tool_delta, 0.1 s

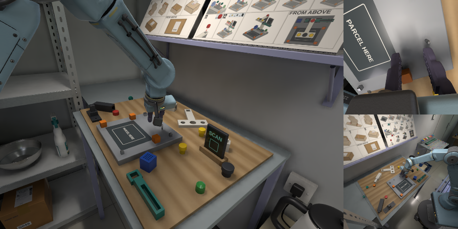R -62 295 556, -14 94 32, 90 -1 44, 31. Camera 392, 2 44 90, 100 -5 0

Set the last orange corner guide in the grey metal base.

R556512527493502515500
